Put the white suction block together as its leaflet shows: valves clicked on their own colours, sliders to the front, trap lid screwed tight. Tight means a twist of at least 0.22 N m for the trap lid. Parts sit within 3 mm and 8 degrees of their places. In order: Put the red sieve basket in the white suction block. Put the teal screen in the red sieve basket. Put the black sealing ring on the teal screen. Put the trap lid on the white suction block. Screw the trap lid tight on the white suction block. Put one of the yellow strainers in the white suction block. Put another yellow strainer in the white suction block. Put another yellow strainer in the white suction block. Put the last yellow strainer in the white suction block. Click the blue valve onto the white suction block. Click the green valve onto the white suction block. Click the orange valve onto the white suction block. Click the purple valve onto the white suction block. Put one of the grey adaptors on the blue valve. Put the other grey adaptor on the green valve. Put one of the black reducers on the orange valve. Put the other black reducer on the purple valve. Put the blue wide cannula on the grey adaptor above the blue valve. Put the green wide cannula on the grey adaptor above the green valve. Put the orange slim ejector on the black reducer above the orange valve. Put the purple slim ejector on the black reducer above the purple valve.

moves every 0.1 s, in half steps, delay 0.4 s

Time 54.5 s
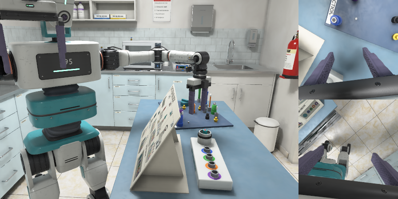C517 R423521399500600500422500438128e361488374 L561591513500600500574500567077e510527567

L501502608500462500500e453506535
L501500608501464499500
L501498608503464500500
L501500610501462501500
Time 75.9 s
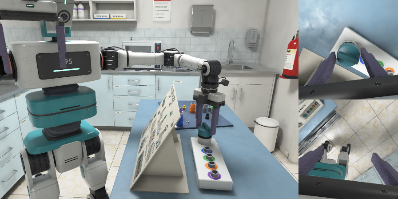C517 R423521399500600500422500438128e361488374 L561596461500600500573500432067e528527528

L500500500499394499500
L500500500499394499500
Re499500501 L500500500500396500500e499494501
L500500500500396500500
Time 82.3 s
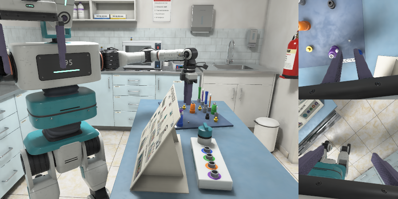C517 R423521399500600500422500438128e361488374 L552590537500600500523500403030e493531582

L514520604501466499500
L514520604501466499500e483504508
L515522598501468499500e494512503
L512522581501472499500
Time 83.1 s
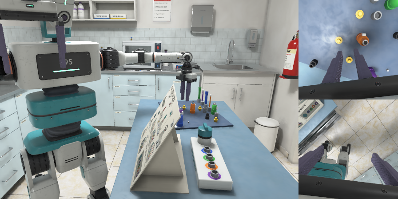C517 R423521399500600500422500438128e361488374 L557599580500600499568500426030e482533587

hold
hold
L501514499
L500530497
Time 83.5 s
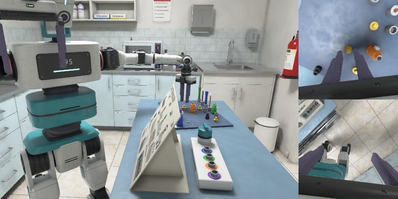C517 R423521399500600500422500438128e361488374 L558604586500600500572500431030e483533587

L500534497
L500530500
L500520500
L500512500
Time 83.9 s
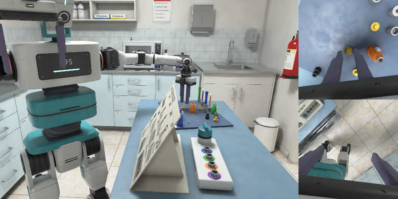C517 R423521399500600500422500438128e361488374 L558608586500600500572500431030e483534587

L500506500
hold
hold
L500500500500500500470
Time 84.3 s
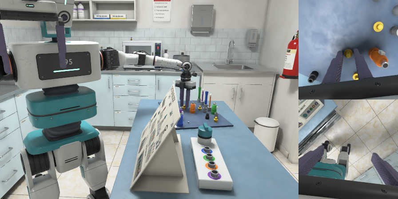C517 R423521399500600500422500438128e361488374 L558612586500600500572500431030e483534587

hold
hold
hold
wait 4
L500490500e500506500
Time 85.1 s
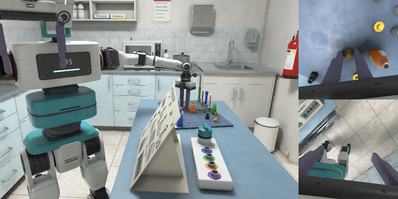C517 R423521399500600500422500438128e361488374 L558613586500600500572500431018e483534587

L500474500
L499466499
L500468500
L500478500
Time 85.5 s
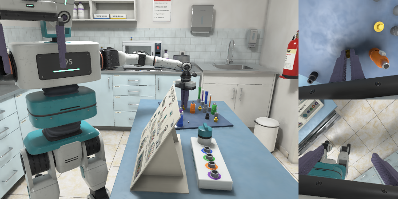C517 R423521399500600500422500438128e361488374 L558612586501600500572500431011e483535587

hold
L500498500
hold
hold
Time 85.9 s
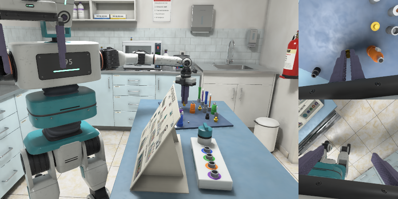C517 R423521399500600500422500438128e361488374 L558605586501600500572500431011e483533587

L499476499
L499452493
L500438470e507492499
L501436442e510494496
L502450417e516492494
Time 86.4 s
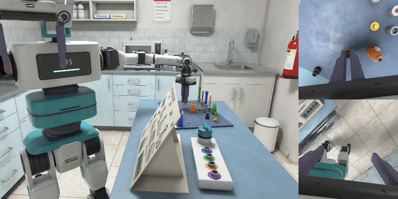C517 R423521399500600500422500438128e361488374 L558603586501600500572500431011e482533587

L500472402500500503500e525496488
L498484395
L500488394
L500490394
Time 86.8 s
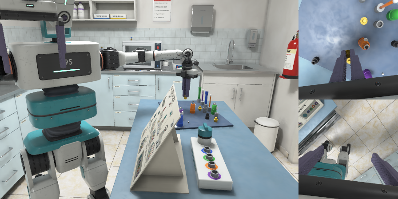C517 R423521399500600500422500438128e361488374 L558590575501600500572500431011e484531587

L500490394
L501490395e542500472
L501490395e545504466
L500488394
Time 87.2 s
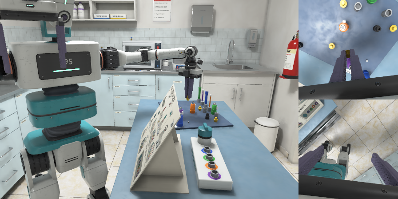C517 R423521399500600500422500438128e361488374 L558587551500600501572501431011e491529583

L500488394
L500490394
L501490395
L500490397
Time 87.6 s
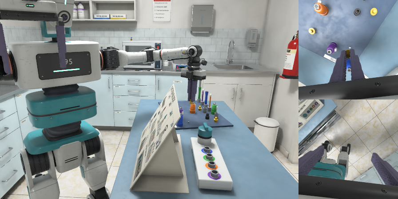C517 R423521399500600500422500438128e360487374 L558585528500600501572500431011e502529575

L498490395
L500488394
L501488395
L501490395499500499500
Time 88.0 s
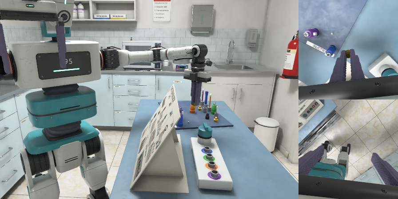C517 R423521399500600500422500438128e360488374 L559583505500600501572501431011e513526563

L501490395
L501488395
L500490394
L500496397
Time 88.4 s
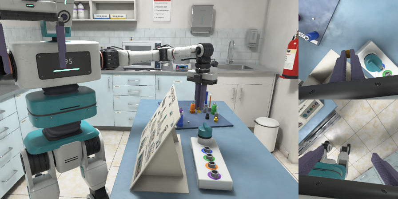C517 R423521399500600500422500438128e360487374 L559580482500600501573501431011e523524546

L501502401e509488413
L502516419
L501528442
L500536465
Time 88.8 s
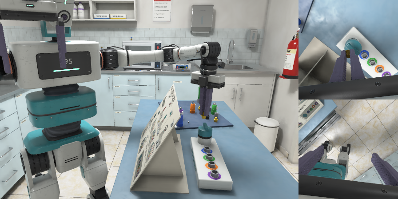C517 R423521399500600500422500438128e360487374 L559578459499600501573501431011e528523526

L501538477
L501540486
L499542490
L499542496
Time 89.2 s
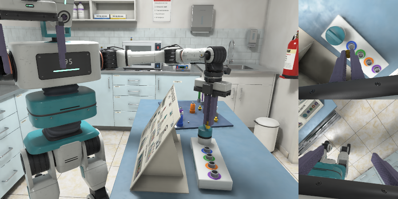C517 R423521399500600500422500438128e361488374 L559584445500600500572500431011e529523513

L500542500
L500540500
L500534500
L500520500
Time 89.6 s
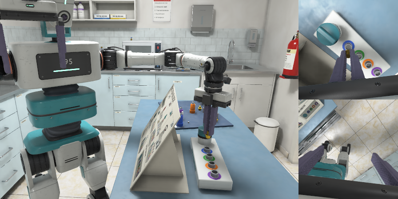C517 R423521399500600500422500438128e361488374 L559593443500600500572500431011e529526511

hold
hold
L501504501
L501508501
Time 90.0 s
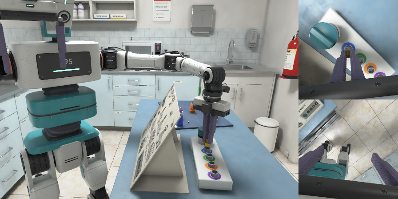C517 R423521399500600500422500438128e360488374 L559600443500600500572500431011e529529511

L501508501
L500508500
L500506500
L500506500
L500510500
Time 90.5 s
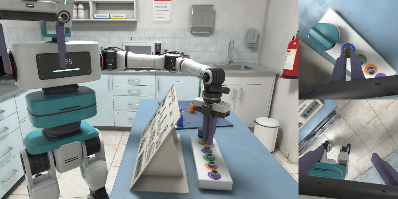C517 R423521399500600500422500438128e360488374 L559601443500600500572500431011e529530511

L500514500
L500514500
L500512500
L500508500
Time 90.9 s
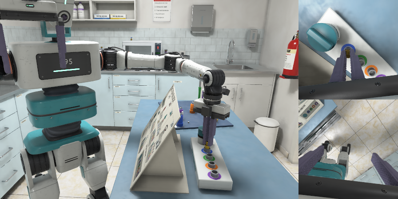C517 R423521399500600500422500438128e360488374 L559602443500600500572500431011e529530511

hold
hold
L500504500500500500519
hold
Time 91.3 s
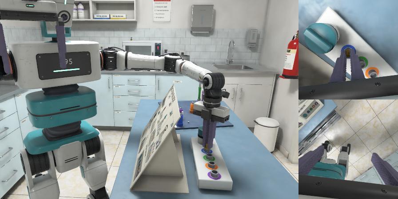C517 R422521399500600500422500438128e361488374 L559605443500600500572500431011e529531511

hold
hold
hold
hold
L500496500
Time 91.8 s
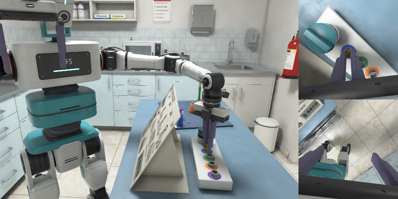C517 R422521399500600500422500438128e360488374 L559605443500600500572500431030e529531511

L500476500
L501450501
L501424507
L504410519501498499500
L508418547501494499500
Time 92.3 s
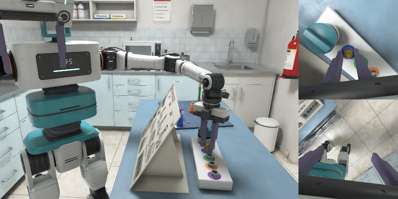C517 R423521399500600500422500438128e360488374 L559605443500600500572500431030e529531511

L513440576503492500500
L518470593503490500500
L519494600503490500500
L519508605503488500500
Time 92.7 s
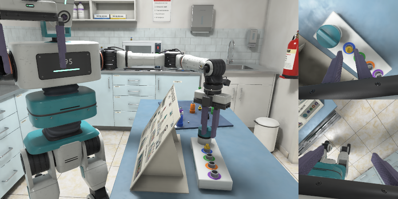C517 R423521399500600500422500438128e361488374 L560588446501600500573499432030e529524516

L519512605503488500500
L519512605503490497500
L519510605503490497500
L519510605503488500500
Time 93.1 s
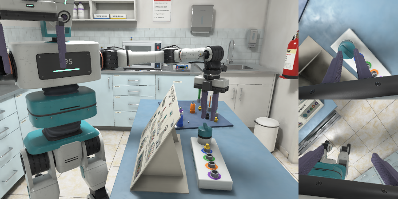C517 R423521399500600500422500438128e360488374 L563582467502600502578500438030e527524534

L520510604503488500500
L520510604504488499500
L517510604504488499500
L517510604503488500500
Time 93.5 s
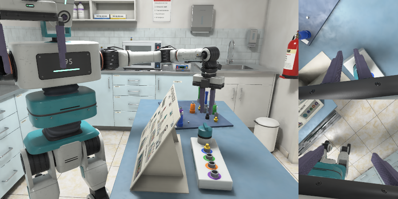C517 R423521399500600500422500438128e360488374 L567585490503600503583499445030e521526550

L520510604501490499500
L520510604503490497500e470506538
L519510605504488499500e475508534
Re503502500 L519510605504488499500e476508527
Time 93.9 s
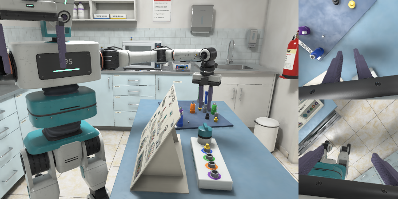C517 R423521399500600500422500438128e360488374 L571587513503600505588500453030e514526562

L519510605503488500500
L517512604503488500500
L517512604503488497500
L520510604503490497500
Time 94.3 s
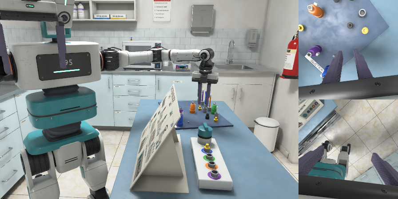C517 R423521399500600500422500438128e361488374 L575589536503600507592500460030e508528569

L519510603504490499500
L518516593504490499500
L515524581504490499500
L512530563
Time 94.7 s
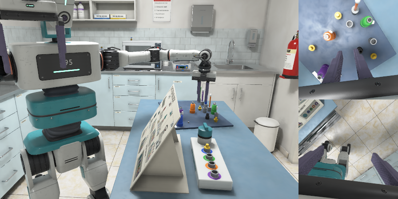C517 R423521399500600500422500438128e361488374 L579592559503600509595500468030e504528573

L508534541501496499500
L505538520
L503536506
L500522500501500499500
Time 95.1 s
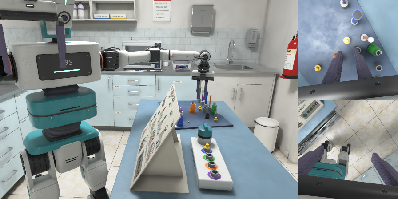C517 R423521399500600500422500438128e361488374 L582596579502599511597500475030e506527571

hold
L500500500
hold
L501502499
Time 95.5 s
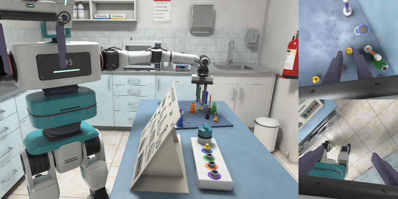C517 R423521399500600500422500438128e361488374 L583604583502599512597500477030e507528570

L500514500
L500528500
L501532501
L501530501
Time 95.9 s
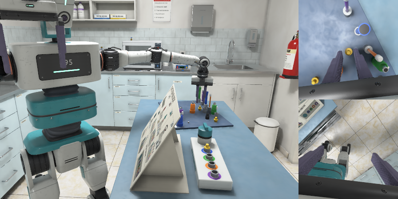C517 R423521399500600500422500438128e361488374 L583604583503599512597500477030e507528570

L500522500
L500512500
L500504500
hold
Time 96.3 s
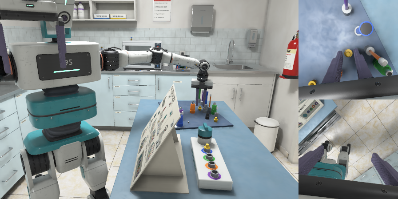C517 R423521399500600500422500438128e361488374 L583610583503599512597500477030e508528569

L500500500500500500470
hold
hold
hold
hold
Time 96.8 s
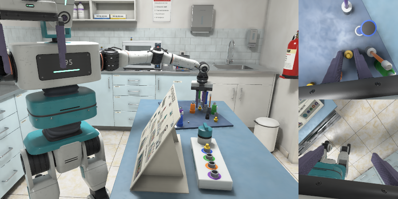C517 R423521399500600500422500438128e361488374 L583612583503599512597500477030e508528569

hold
L500498500
L500484500
L500470500
L500466500
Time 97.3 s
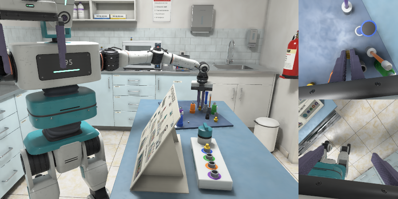C517 R423521399500600500422500438128e361488374 L583612583503599512597500477011e509528569

Re501500499 L500470500e494506505
L500484500
L500496500
hold
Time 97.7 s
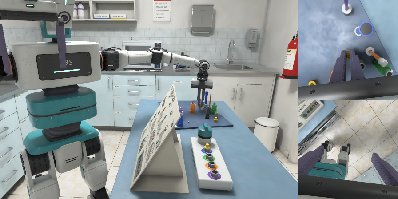C517 R423521399500600500422500438128e361488374 L583607583503599512597500477011e507528570

hold
L499478493
L498456480500498500500
L492452450500492500500
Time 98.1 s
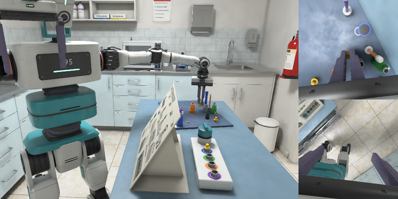C517 R423521399500600500422500438128e361488374 L583605583503599512597500477011e507529570

L485458422500488500500
L483468404500488500500
L483476399499488501500
L481480397499486501500
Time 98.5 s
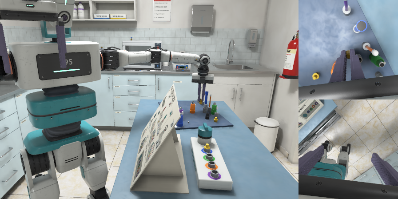C517 R423521399500600500422500438128e361488374 L583597578503599512598500479011e506528572

L480482396499486501500
L481482395499486501500
L483480396499486501500
L483480396499486501500
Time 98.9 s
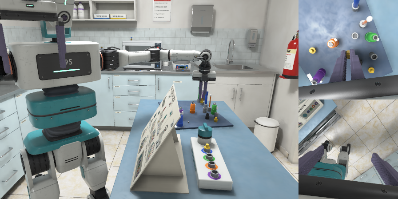C517 R423521399500600500422500438128e361488374 L579591556502599513599499489011e506527571

L481482397499488501500
L481480397499488501500
L481480397500486500500
L483480396500486500500
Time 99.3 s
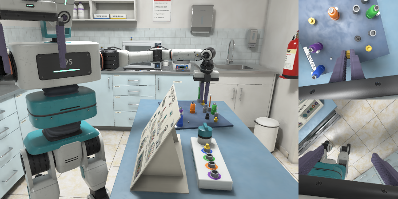C517 R423521399500600500422500438128e361488374 L575587533501599512600500500011e512527565

Re500498500 L481480397500486500500e532488440
L481480397499486501500e529484437
L481480397499488501500
L481482397500488500500
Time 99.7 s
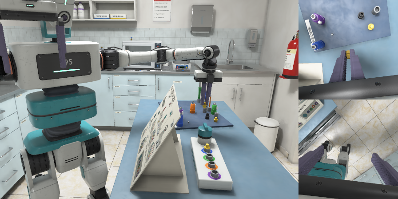C517 R423521399500600500422500438128e361488374 L571582510499599512600500510011e519526554

L483482396500486500500
L483480396500486500500
L481480397499486499500
L481480397499488499500
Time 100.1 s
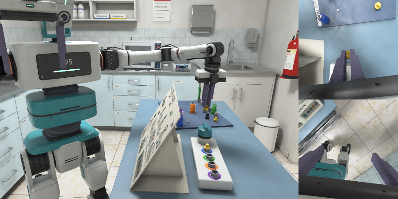C517 R423521399500600500422500438128e361488374 L567578488497599512598500520011e525523539

L481480397499488499500
L483480396499486499500
L484484397499486499500
L484498403499488499500
